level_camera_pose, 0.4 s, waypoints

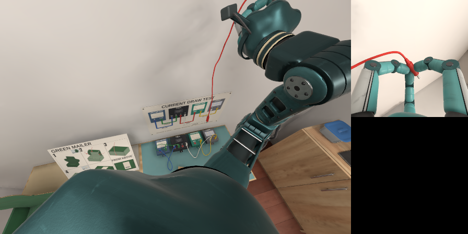R 210 55 377, 26 -35 90, 72 -55 -42, 7, tips 0 -9 133, 15 9 134, -8 5 134. Base. Head 31 54. Camera 887, 0 81 58, 100 0 0
R553514344526465590572445458007t500500500i500500500m500500500 B500500500 E500500

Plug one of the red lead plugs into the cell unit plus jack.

R553514344526465590572445458000t500509492i479488485m514492485
